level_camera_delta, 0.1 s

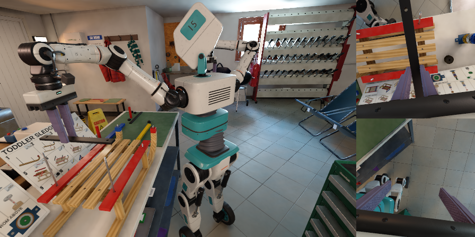R 228 236 1318, 0 100 0, 81 0 58, 128. L -380 258 474, 0 100 1, -17 1 -99, 23. Base. Camera 602, -2 40 92, 100 4 0

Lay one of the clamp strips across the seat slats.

R500500501500500500500 L498507484499500500477 B500500500
